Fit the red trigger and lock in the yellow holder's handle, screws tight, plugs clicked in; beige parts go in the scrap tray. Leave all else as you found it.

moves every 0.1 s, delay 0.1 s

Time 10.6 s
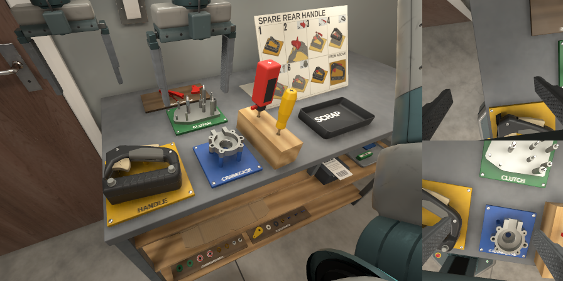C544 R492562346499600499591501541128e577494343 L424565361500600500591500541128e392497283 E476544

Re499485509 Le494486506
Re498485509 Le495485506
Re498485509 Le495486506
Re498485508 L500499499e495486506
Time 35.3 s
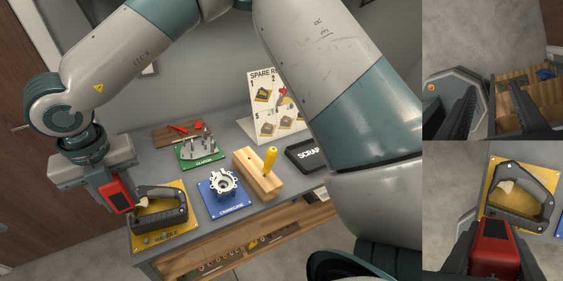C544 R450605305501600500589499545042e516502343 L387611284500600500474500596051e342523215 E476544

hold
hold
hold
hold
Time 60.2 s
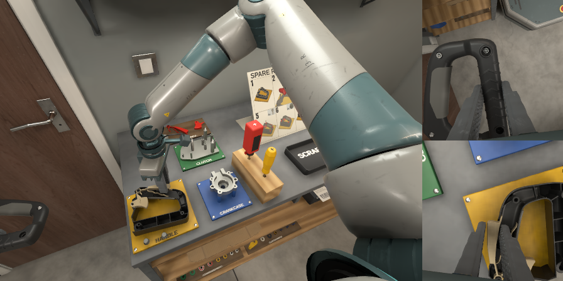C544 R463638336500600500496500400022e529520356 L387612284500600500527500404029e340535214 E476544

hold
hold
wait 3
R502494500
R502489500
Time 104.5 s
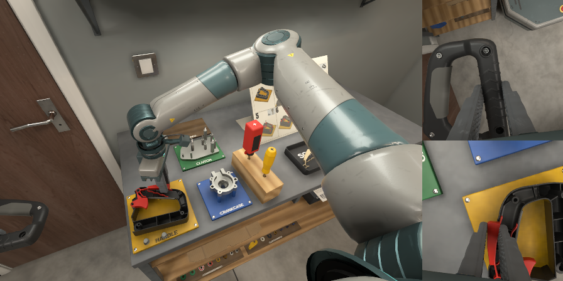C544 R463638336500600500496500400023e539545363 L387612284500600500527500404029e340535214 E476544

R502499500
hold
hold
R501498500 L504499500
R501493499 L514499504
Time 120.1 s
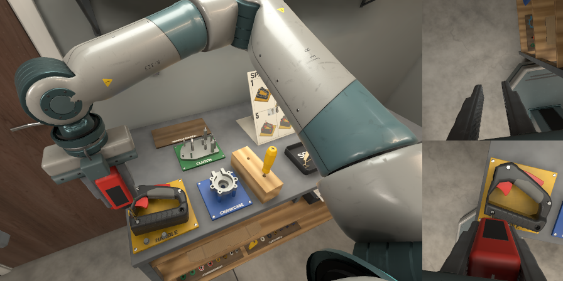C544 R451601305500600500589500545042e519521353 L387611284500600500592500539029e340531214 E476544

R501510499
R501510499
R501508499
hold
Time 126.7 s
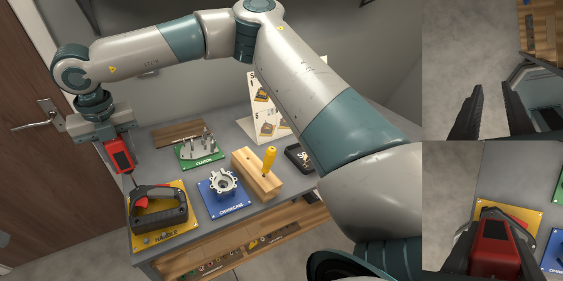C544 R442605333500600500589500545042e523529357 L387612284500600500592500539029e340532214 E476544

hold
R501510499
hold
hold
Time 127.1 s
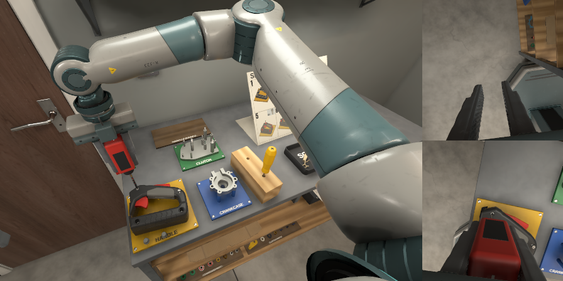C544 R442606333500600500589500545041e523529357 L387612284500600500592500539029e340532214 E476544

hold
hold
hold
hold
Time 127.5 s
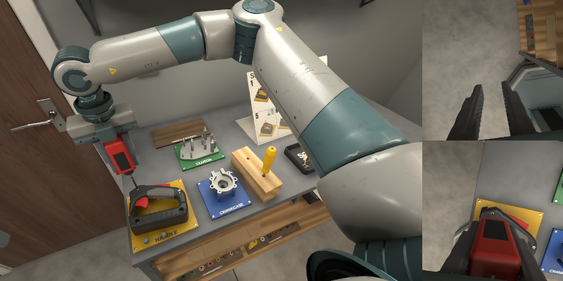C544 R442606333500600500589500545042e523529357 L387612284500600500592500539029e340532214 E476544

hold
hold
hold
R501498499
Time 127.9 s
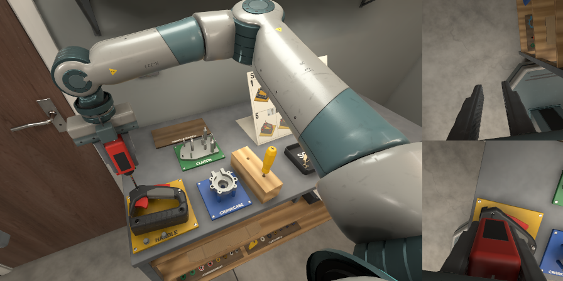C544 R442606333500600500589500546042e523529357 L387612284500600500592500539029e340532214 E476544

R501489499
R502483499
R502477499
R502476498
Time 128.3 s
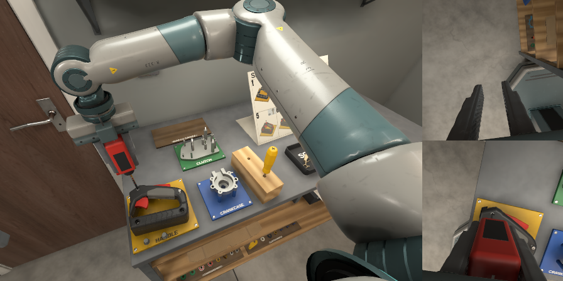C544 R443603332500600500589500546042e524528356 L387612283500600500592500539029e341531213 E476544

hold
hold
hold
hold
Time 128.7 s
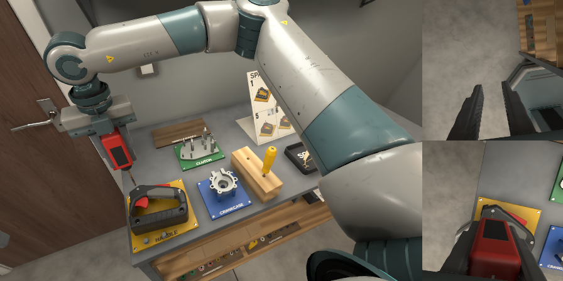C544 R443600332499600500589500545042e524526356 L387612284500600500592500539029e340532214 E476544

hold
R502502499
R502506500e498502500
R502509501
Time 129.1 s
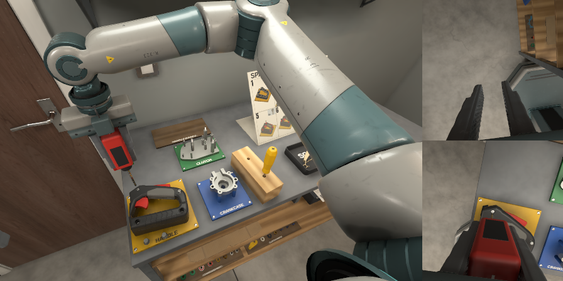C544 R443601332500600500589500545042e524527356 L387612284500600500592500539029e340531214 E476544

R501510501
R501510500
R501510499
R502508499
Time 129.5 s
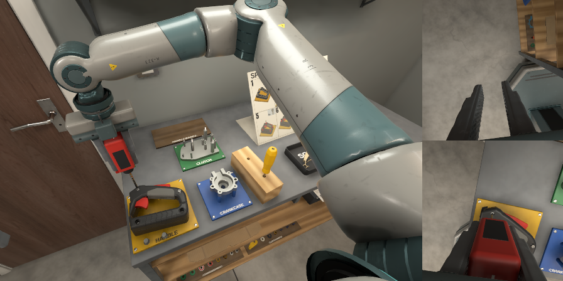C544 R443605333500600500589500545042e524528357 L387612284500600500592500539029e340532214 E476544

hold
R501503499
hold
hold
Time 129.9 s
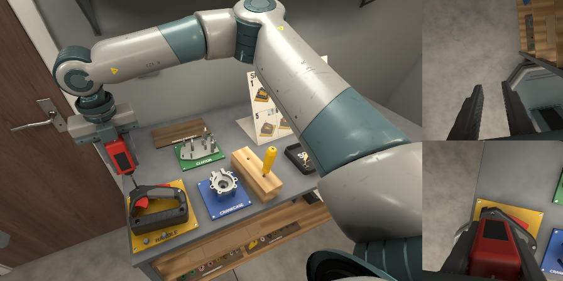C544 R443606333500600500589500545042e523529357 L387612284500600500592500539029e340532214 E476544

R501504500
hold
R502505500
R502505499
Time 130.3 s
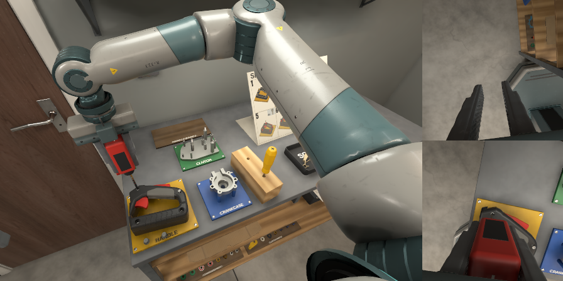C544 R443606333500600500589500545042e523529357 L387612284500600500592500539029e340532214 E476544

hold
R501506499
hold
R501507500
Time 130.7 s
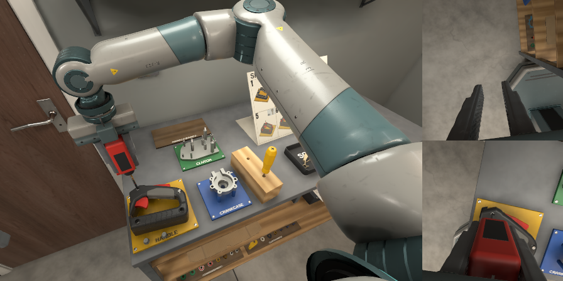C544 R443606333500600500589500546042e523529357 L387612284500600500592500539029e340532214 E476544

hold
hold
hold
R501508500
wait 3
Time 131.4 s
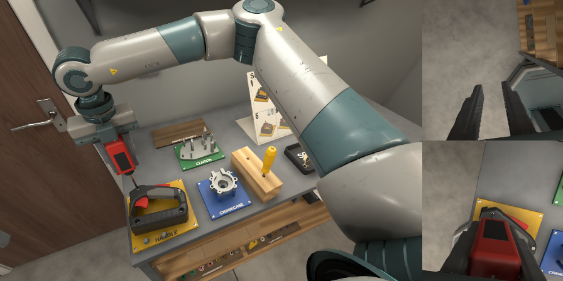C544 R442606333500600500588500547042e523529357 L387612284500600500592500539029e340532214 E476544

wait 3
R502499499
R502490499
R501483499
R501478499
R501477499
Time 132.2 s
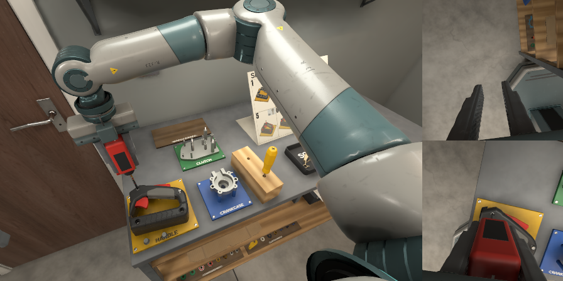C544 R443606332500600500589500547042e524529356 L387612283500600500592500539029e341531213 E476544

R501477498501501501500
hold
R503496498
hold
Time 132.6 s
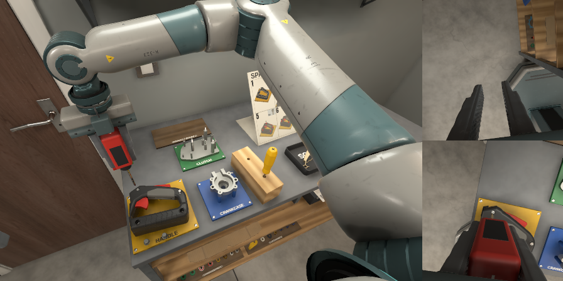C544 R443600332499600501589501546042e524526357 L387611283500600501592500539029e340532214 E476544

hold
hold
hold
R503498498
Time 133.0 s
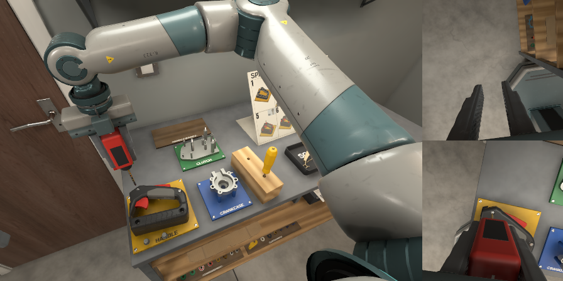C544 R443601332499600500589500546042e524526356 L387612283500600500592500539029e341531213 E476544

hold
hold
hold
R502502499
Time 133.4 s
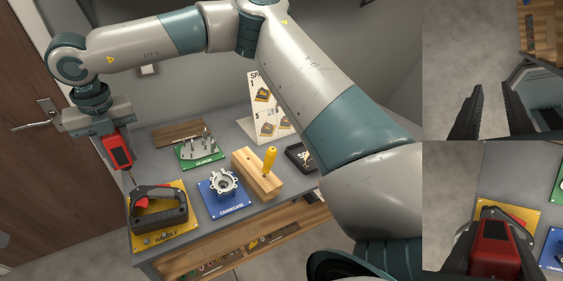C544 R443601333499600500589500546042e524526356 L387612284500600500592500539029e340532214 E476544

R502505499
R502508499
R502510499
R502510499
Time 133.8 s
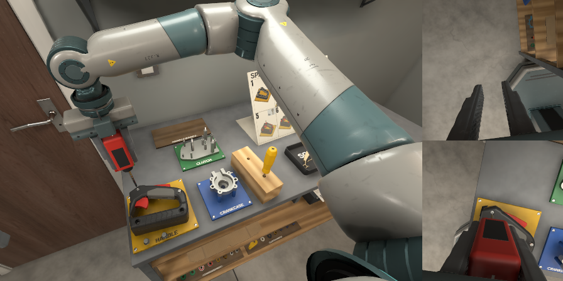C544 R443603333499600500589500546042e524528357 L387612284500600500592500539029e340532214 E476544

R502510499
R501507499
R501504499
R502502499
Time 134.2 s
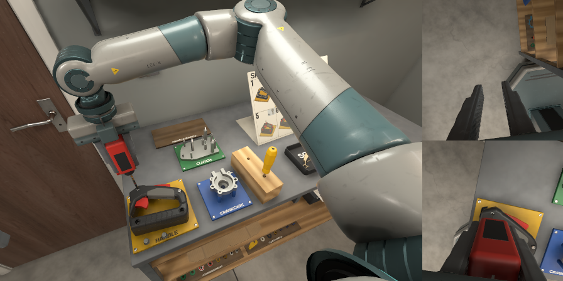C544 R443606332499600500589501546042e524529357 L387612284500600500592500539029e340532214 E476544

R502503499
hold
R502504500
hold
R502505500
hold
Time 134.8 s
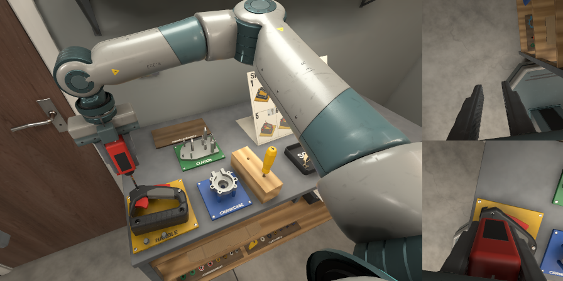C544 R443606333499600501589501546042e524529357 L387612284500600500592500539029e340532214 E476544

R502506499
hold
R502507499
hold
R502507500
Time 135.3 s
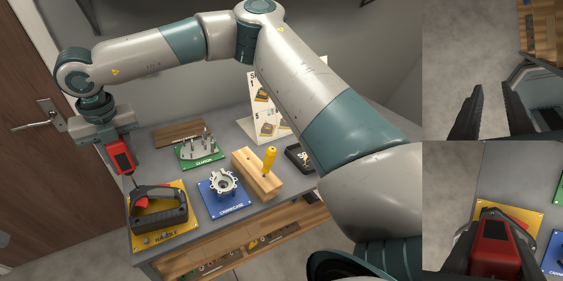C544 R443606333499600501588500547042e523530357 L387612284500600500592500539029e340532214 E476544

hold
R502508500
hold
hold
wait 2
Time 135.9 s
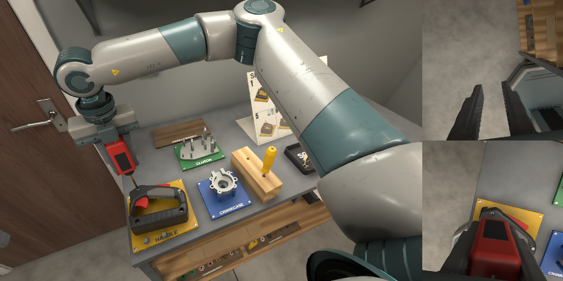C544 R443606333499600501588500547042e523530358 L387612284500600500592500539029e340532214 E476544

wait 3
R502498500
R502488499e501491498
R505479499
R511471499
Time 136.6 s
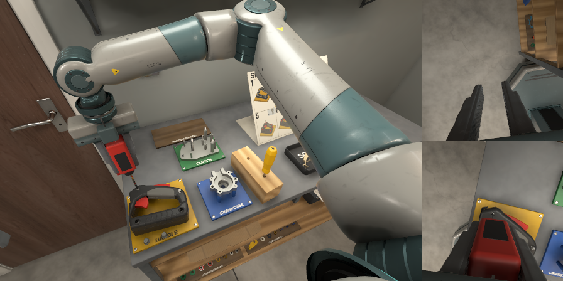C544 R444606332499600500588501547042e525528356 L387612283500600500592500539029e341531213 E476544

R527468497
R544466495
R559486493
R565498495e555498508
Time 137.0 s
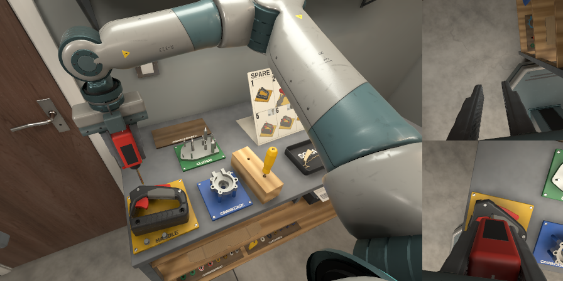C544 R454598332499600501589501546042e534523359 L387611284500600501592500539029e340532214 E476544

R562502497e554499506
R555503496
R542505495
R530507496
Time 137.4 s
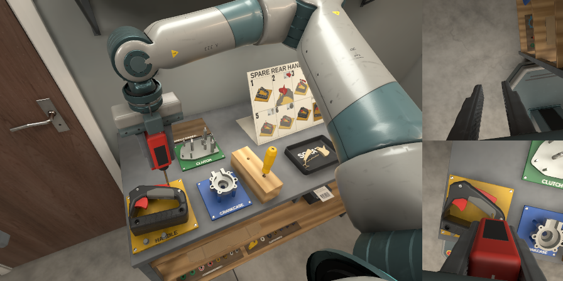C544 R472598330499600501589501546042e551523360 L387612283500600500592500539029e340532213 E476544

R517506497
R508504499
hold
hold
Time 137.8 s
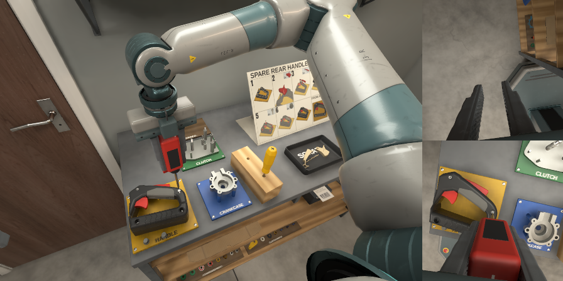C544 R476600330499600500589500546042e555524360 L387612284500600500592500539029e340532214 E476544

hold
R501498499500500500500
R501500499
R501503499
R502507499
R502509500
